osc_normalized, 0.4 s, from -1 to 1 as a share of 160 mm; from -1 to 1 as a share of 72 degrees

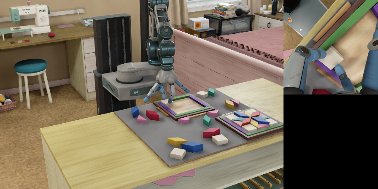R 353 77 50, 0 0 -100, 100 0 0, 36, tips 0 -27 157, 124 0 138, 0 27 157, -124 0 138. Base. Camera 1927 -815 825, -83 40 -38, 44 90 -3

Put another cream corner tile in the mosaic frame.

[-0.004, 0.020, 0.075, 0.000, 0.000, 0.004, 0.55, 0.000, 0.000, 0.000, 0.000, 0.000, 0.000, 0.000, 0.000, 0.000, 0.000, 0.000, 0.000, 0.000, 0.000, 0.000]
